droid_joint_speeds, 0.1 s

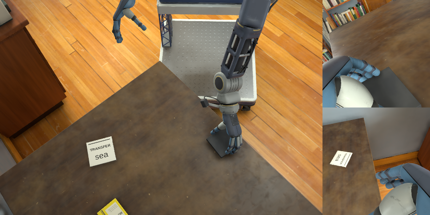R joints 27 2 -3 146 128 11 -54, 564 -272 1045, 61 44 -66, 19 -89 -42, 81, tips 13 -10 103, 18 89 104, 3 90 105, -11 90 102. L joints -1 61 11 97 35 -32 10, 839 50 811, 34 -33 -88, -79 -61 -7, 77, tips 13 9 104, 18 -77 106, 3 -84 105, -10 -84 101. Torso joints 559. Camera 1294 -37 1911, -46 -11 -88, -9 99 -8

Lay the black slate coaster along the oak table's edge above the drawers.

[0.00, 0.00, 0.00, 0.00, 0.00, 0.00, 0.00, 0.00, 0.000, 0.000, 0.000, 0.000, 0.000, 0.000, 0.000, 0.000, 0.000, 0.000, 0.000, 0.000, -0.36, -0.13, 0.03, 0.31, 0.42, -0.32, 0.05, 0.23, 0.000, 0.000, 0.000, 0.000, 0.000, 0.000, 0.000, 0.000, 0.000, 0.000, 0.000, 0.000, 0.000]
